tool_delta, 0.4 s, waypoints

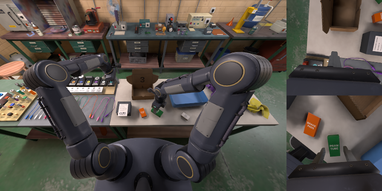R 106 626 334, 0 100 0, 61 0 79, 60. L -205 560 535, 26 96 7, 4 6 -100, 0. Base. Head 0 54. Camera 690, 0 81 59, 100 0 0

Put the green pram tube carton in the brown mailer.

R499500549500500499500 L501500500500500500500 B500500500 E499500
